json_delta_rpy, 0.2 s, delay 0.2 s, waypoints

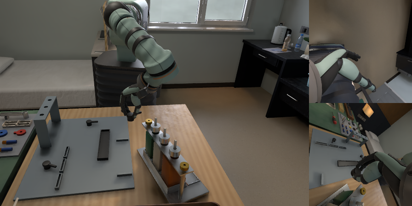R 127 -714 1103, -1 0 -100, -84 54 1, 17, tips 13 26 104, 20 55 105, 6 56 105. L 145 240 812, 82 -57 -10, -7 -27 96, 81, tips 13 10 103, 18 -89 104, 3 -90 105. Base. Camera 246 -1308 1469, -7 88 -47, 99 10 4

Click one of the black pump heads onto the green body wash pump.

{"right": {"position": {"x": 43.2, "y": 17.4, "z": -1.8}, "rotation": {"roll": 0.1, "pitch": -0.1, "yaw": -6.2}, "grip": 0.03, "thumb": {"thumb_x": 1.5, "thumb_y": 15.3, "thumb_z": -5.3}, "index": {"index_x": -1.6, "index_y": -8.4, "index_z": -2.9}, "middle": {"middle_x": -0.4, "middle_y": -8.6, "middle_z": -3.6}}, "left": {"position": {"x": 0.5, "y": 0.3, "z": 0.3}, "rotation": {"roll": -0.1, "pitch": 0.0, "yaw": -0.3}}, "base": {"forward": -0.2, "left": -0.2, "turn_left": 0.0}}
